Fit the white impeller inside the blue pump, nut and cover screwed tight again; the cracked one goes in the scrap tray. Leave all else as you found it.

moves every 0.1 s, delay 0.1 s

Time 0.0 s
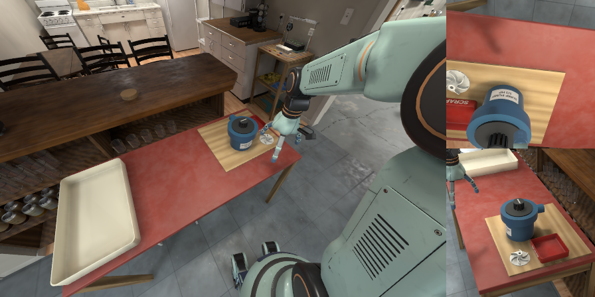C551 R553615346501600500401501488142t500418647i571541647m429541647e548512269

hold
B505499500
B516497500
B531494500
B545491499
B554489499
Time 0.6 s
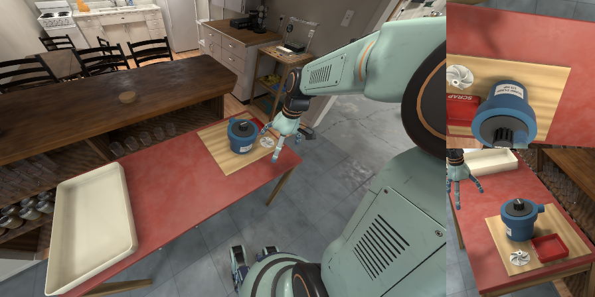C551 R553615346501600500401501488142t500418647i571541647m429541647e548512267

B555489499
B551490500
B542491500
B529494500
B514497499
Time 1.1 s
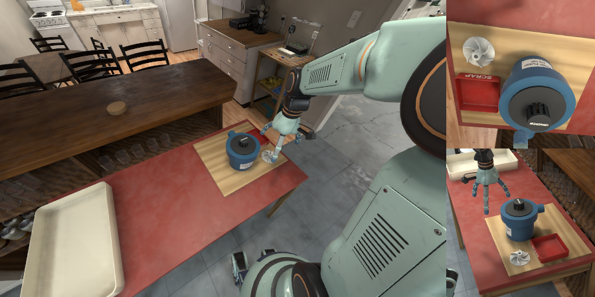C551 R553615346501600499401501488142t500418647i571541647m429541647e548512266

hold
hold
hold
hold
hold
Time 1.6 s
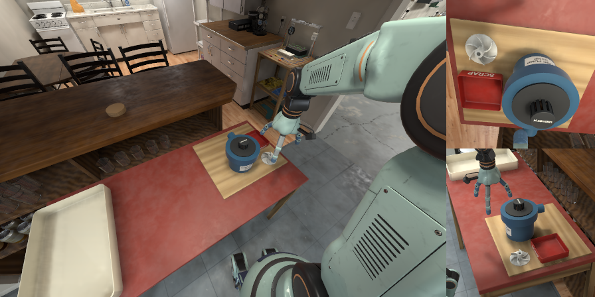C551 R553615346501600500401501488142t500418647i571541647m429541647e548512269

hold
hold
R496501503500509500500t500509500i492495500m508495500
R491503506500519500500t500512500i490494500m510494500
R489503507500532500500t500511500i491495500m509495500
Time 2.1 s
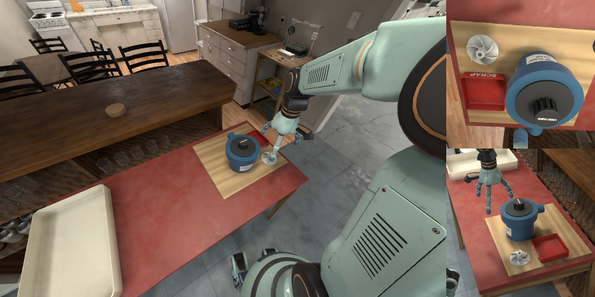C551 R551616347501600500400501501132t500426647i564537647m436537647e548513270

R489503507500542501500t500508499i491495499m509495499
R489503507500547501500t500506500i491495500m509495500
R489503508500549500500t500505500i491495500m509495500
R489503508500549500500t500506500i490494500m510494500
R489504507500550500500t500507500i490494500m510494500
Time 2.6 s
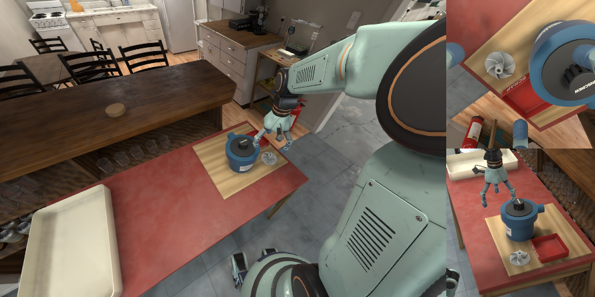C551 R546617351501600500429501570107t500436647i552530647m448530647e547514273

R489504507500550501500t500508500i490494500m510494500
R489503507500550501500t500508500i496498500m504498500
R489503507500549500500t500508500i496498500m504498500
R489503507500549500500t500508500
R489503508500549500500t500500499i495497499m505497499
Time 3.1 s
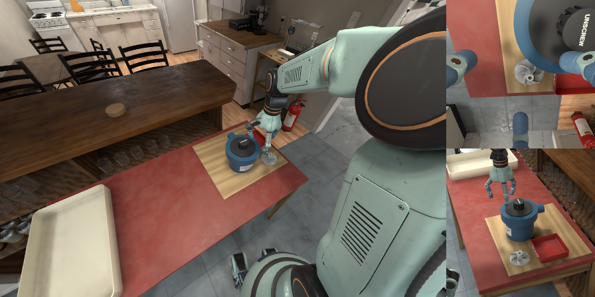C551 R539619355500600500523500597082t500449647i541524647m459524647e545517278

R489503507500549500500t500515498i477486494m524486494
R489503507500550501500t500507500i492496499m508496499
R489503507500550501500t500502501i505503501m495503501
R489503507500549500500
R489503507500550500500
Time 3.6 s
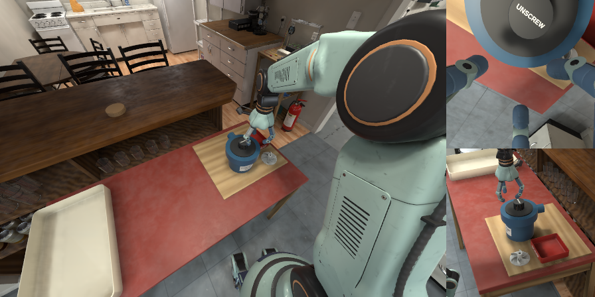C551 R533621359500600500591500541070t500455647i536521646m464521646e543519282

R489504507500550500500t500499500
R489503508500550500500
R489503508500549501500
R489503507500549501500
R489503507500549500500
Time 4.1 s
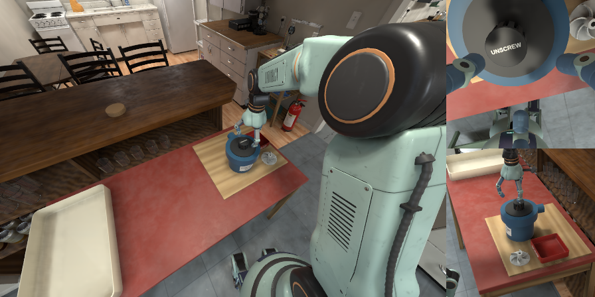C551 R527622363500600500588500452076t500454647i539523647m461523647e541521286

R489504507499545500500
R489503507500534500500
R491503506500522500500
R494502504500511500500
hold
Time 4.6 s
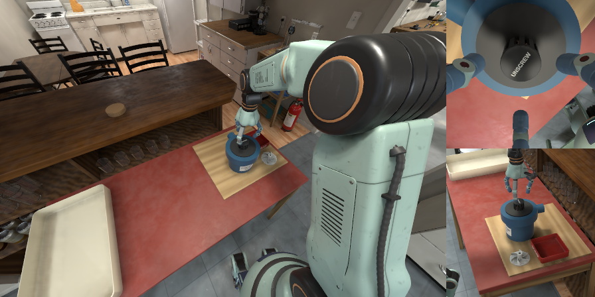C551 R522624367500600500550500413076t500454647i539523647m461523647e539524289

hold
hold
hold
R502508500500504500500t500505500i496497500m504497500
R503517501500508500500
R502524501500507500500t500505500i496498500m504497500
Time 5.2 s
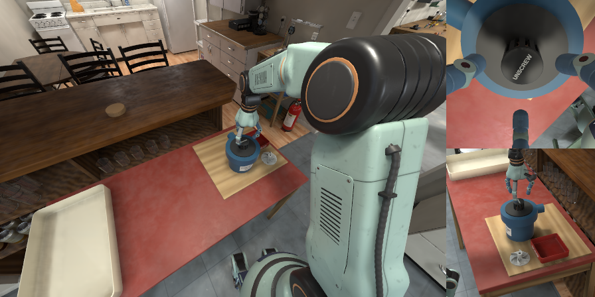C551 R523628367500600500544500410069t500458647i537521647m463521647e539525291

R501526500t500505499i494497499m506497499
R501522500t500517496i480489494m520489494
R501517500t500507498i492495498m508496498
R500509500t500496501i504502501m496503501
R500504500t500491502i509505503m492505503
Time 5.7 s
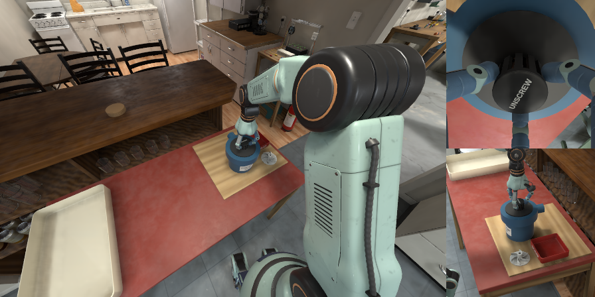C551 R523637367500600500542500409047t500468645i527516644m473515644e538528295

Ri508504502m493505502
Rt500498501i503502501m497501501
Rt500505500i496498500m504497500
Rm505497500
Rt500506500i495497500m505497500
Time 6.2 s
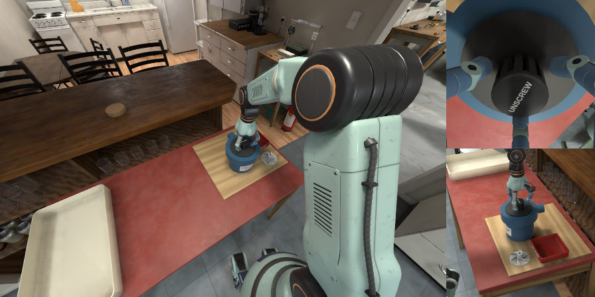C551 R523638367500600500542500409059t500463647i533519647m467519647e538528295

Rt500506500i495497500m505497500
Rt500505500i495497500m505497500
Rt500506500i495497500m505497500
Rt500501500i495497500m501500500
Rt500516494i481489492m519489491
Rt500531484i465480477m536479476
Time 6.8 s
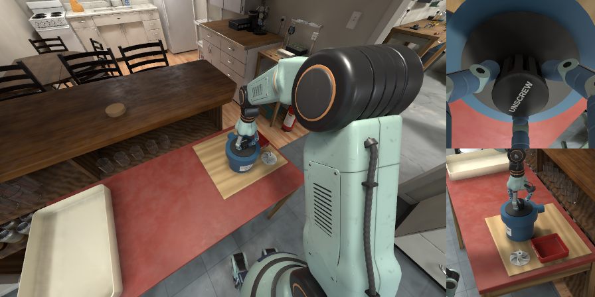C551 R523638367500600500542500409047t500469647i526515647m473516647e538528295

Rt500541475i455474461m546474461
R500499500500499500500i456474463
R500499500500493500500t500538477m545475463
R500499499500485500500i458473464
R500498499500478500500m547475463
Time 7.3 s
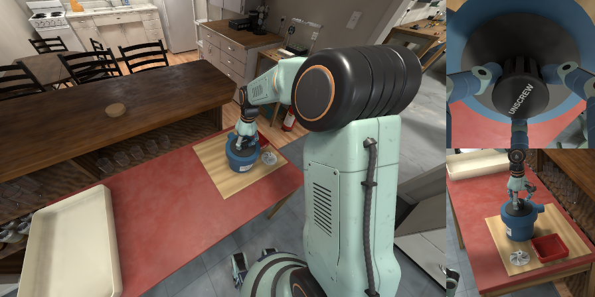C551 R523638367500600500548500412042t500472646i523517646m473513646e538528295

R500498499500473500500
R500499499500466500500
R500499499501460500500
R500498499501454500500
R500498499500449500500
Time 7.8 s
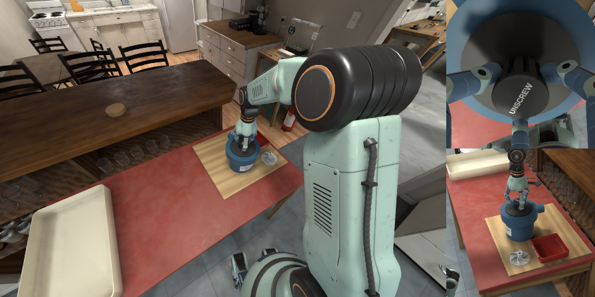C551 R523638367500600500589500454042t500471646i524515646m474514646e538528295

R500499500500446500500
R501499500501445500500
R501499500501446500500
R501499500500446500500
R501499500500446500500
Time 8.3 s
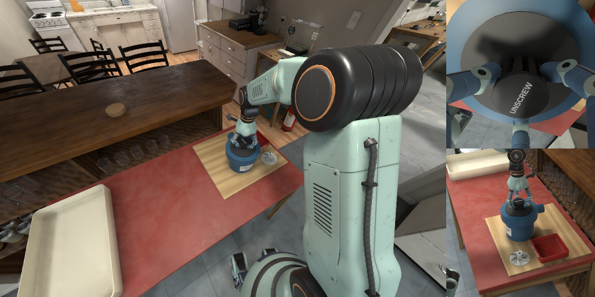C551 R523638367500600500587500550042t500471646i525514646m475515646e538528295

R501499500501447500500
R501499500501446500500
R501499500500446500500
R500499500500446500500
R500499500500447500500
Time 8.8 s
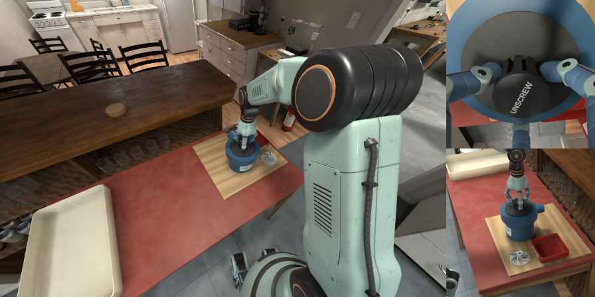C551 R523638367501600500496500600042t500472646i525514646m475515646e538528295

R500499500500446500500
R500499500500446501500
R500499500501447501500
R500499500501446500500i456474463m544474464
R500499500500446500500
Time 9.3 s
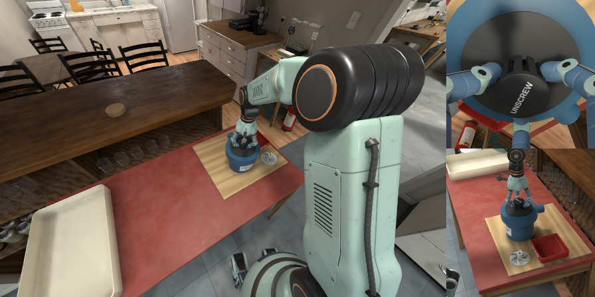C551 R523638367500600500419500559042t500472646i525514646m475515646e538528295

R500499500500446500500
R500499500501447500500
R500499500501446500500
R500499500500447500500
R500499500500447500500
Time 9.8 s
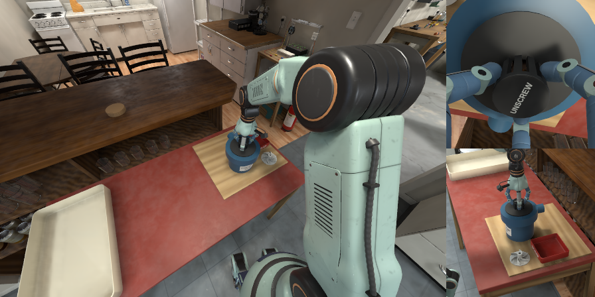C551 R523638367500600500407500463042t500472646i525514646m475515646e538528294

R500499500500446500500
R500499500500446500500
R500500500500446500500
R500500500501450500500
R500500500501468500500m543473463
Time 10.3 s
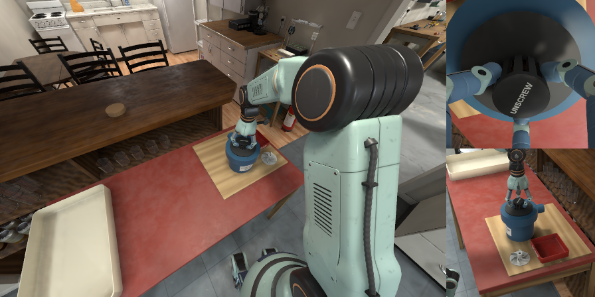C551 R523638367500600500480500402042t500472646i525514646m475515646e538528295

R500500500500488500500
hold
hold
Rt500530485i464479476m536478476
R500500500500501500500t500511497i486492495m514491495
R500500500500502500500t500499500i501500500m499500500
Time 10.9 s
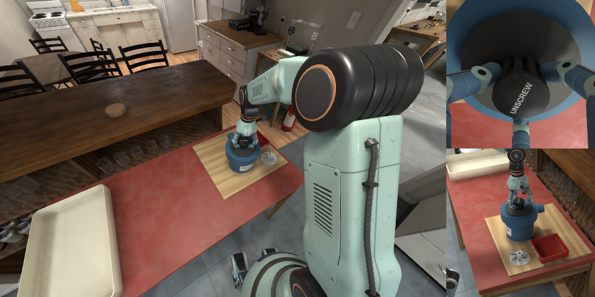C551 R523637367500600500498500400043t500471646i526515646m475515646e538528295

R500500500500506500500t500497500i502501500m497501500
R501500500500519500500t500496500i503502500m496502500
R501500500500534500500t500494500i505504500m494502500
R500500500500545500500
R500500500500551500500i503502500m497501500
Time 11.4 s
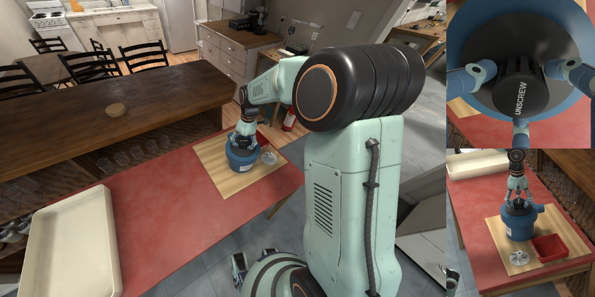C551 R523637367500600500463500407055t500465646i530518647m470518646e538528295

R500500500499553500500
R500500500499553501500
R500500500500554500500
R500500500500554500500
R499500500500554500500
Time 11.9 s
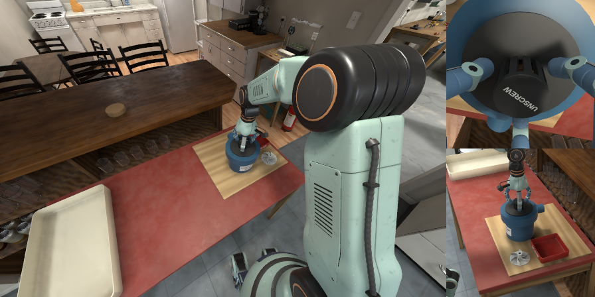C551 R523637367500600500402500480059t500463646i532519647m468518646e538528295

R500500500499554500500
R500500500499553500500
R500500500500554500500
R500500500500554500500
R500500500500554500500
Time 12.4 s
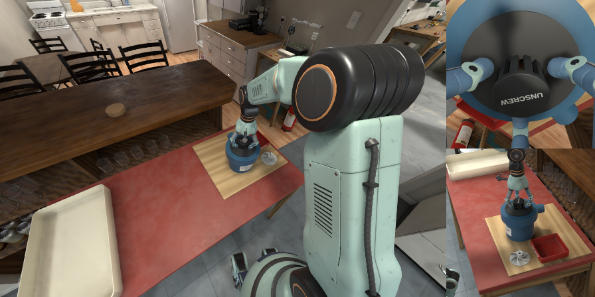C551 R523637367500600500431500572059t500463646i532519647m468518646e538528295

R500500500500553500500
R500500500500553501500
R500500500500553501500
R500500500499550500500
R500500500499531500500
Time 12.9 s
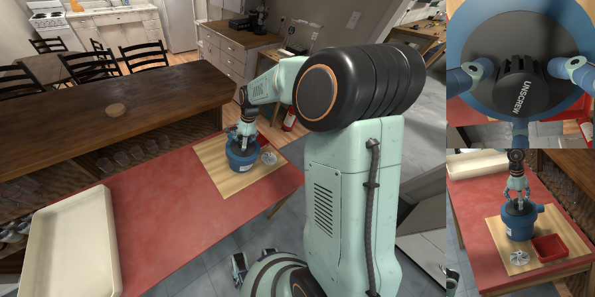C551 R523637367500600500523500597059t500463646i532519647m468518646e538528295

R500500500500511500500
hold
R500500500500500500500
Rt500504500i496497500m504498500
hold
Rt500504500i496498500m504498500
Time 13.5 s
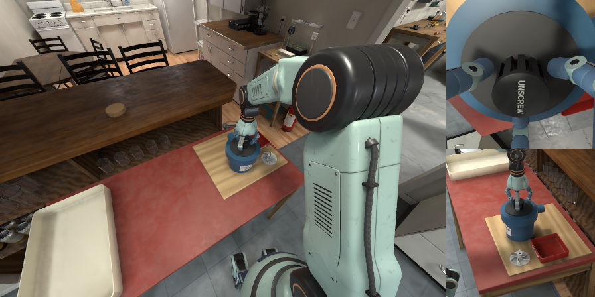C551 R523637367500600500540500591057t500464646i532518647m468518646e538528295

Rt500504500i496498500m504498500
Rt500504500i496498500m504498500
Rt500499500i499499500m504498500
Rt500505499i493496498m506496498
Rt500516494i480489491m519489491
Rt500526489i469483483m529483483
Rt500527488i467481481m532482481
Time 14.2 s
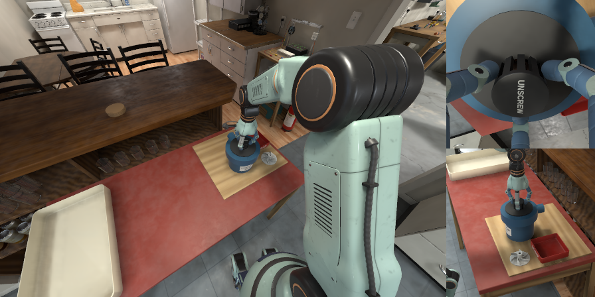C551 R523637367500600500540500592045t500469646i527515646m474515646e538528295

R500499500500497500500i468481481m531482482
R500499500500479500500
R500499500501458500500
R500499500501449500500i470481482
R501499500500448500500
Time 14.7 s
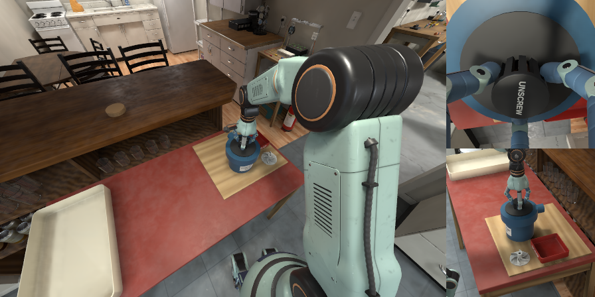C551 R523638367500600500510500600043t500471646i525515646m474514646e538528295

R501499500500447500500
R500499500501447500500
R500499500501448500500
R501499500501447500500
R501499500500446500500
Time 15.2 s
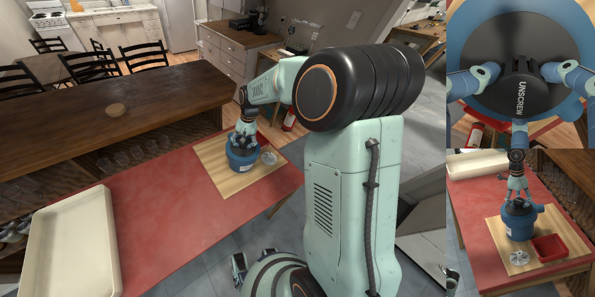C551 R523637367500600500417500556043t500471646i525515646m474514646e538528295

R500499500500447500500
R500499500501448500500t500525489i470479482m532483482
R500499500501448500500
R500499500501447500500
R500499500500447500500
